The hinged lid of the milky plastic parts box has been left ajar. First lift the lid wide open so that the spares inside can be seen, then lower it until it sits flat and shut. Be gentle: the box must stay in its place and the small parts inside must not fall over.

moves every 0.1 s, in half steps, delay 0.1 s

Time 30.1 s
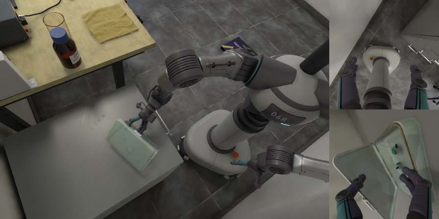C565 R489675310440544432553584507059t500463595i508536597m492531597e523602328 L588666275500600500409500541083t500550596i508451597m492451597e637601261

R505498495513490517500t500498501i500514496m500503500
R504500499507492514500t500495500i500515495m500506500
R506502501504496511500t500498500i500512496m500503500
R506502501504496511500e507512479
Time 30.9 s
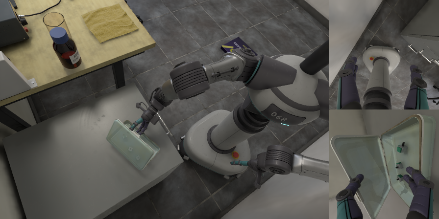C565 R490674309440543432538589524066t500461596i508541596m492537597e527604320 L588666275500600500409500541083t500550596i508451597m492451597e637600261

R479510491523494497500t500538486i500467494m500470493
R487506495517496498500t500486501i500507500m500510500
Rt500473505
hold
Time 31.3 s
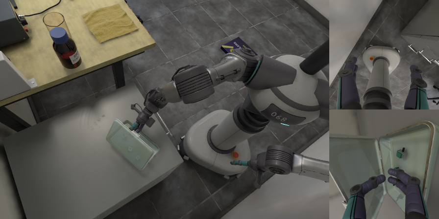C565 R487676307444554437538584539019t500487594i508518596m492517596e529603317 L588666275500600500409500541083t500550596i508451597m492451597e637600261

hold
R500500500i500504499
hold
R498502498502498498500
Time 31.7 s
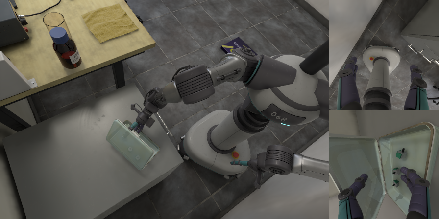C565 R487676307444554437538584539056t500466596i508533597m492533597e529603317 L588666275500600500409500541083t500550596i508451597m492451597e637600261

R494514490514494493500
R489530483521490488500
R489540485517494489500
R490538490510498492500
